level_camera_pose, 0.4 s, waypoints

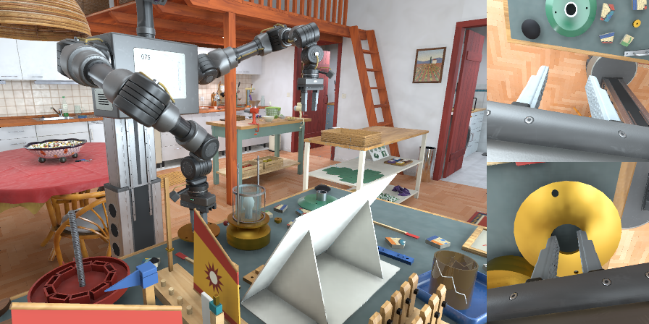R -144 444 899, 0 100 0, -83 0 55, 26. L 272 87 1273, 0 100 0, -79 0 -61, 52. Base. Camera 490, 0 24 97, 100 0 0
R464611475500600500417500555026 L568522568500600500421500439052 B500500500

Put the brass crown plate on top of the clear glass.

R465585475500600500417500556030
